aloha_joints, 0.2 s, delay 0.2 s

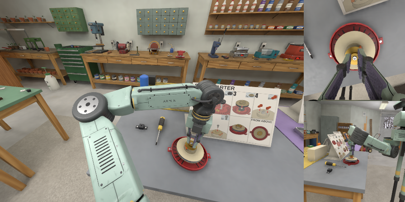R joints -55 107 72 124 -115 -95 119, 583 -72 93, 0 0 -100, -21 -98 0, 15. Torso joints 581. Base. Camera 242 23 510, 80 22 -55, 26 -97 0
[-0.960, 1.876, 1.256, 2.170, -2.001, -1.650, 2.082, 0.13, 0.581, 0.000, 0.000, 0.000]

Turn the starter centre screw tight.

[-0.984, 1.916, 1.274, 2.169, -2.026, -1.610, 1.196, 0.13, 0.581, 0.000, 0.000, 0.000]
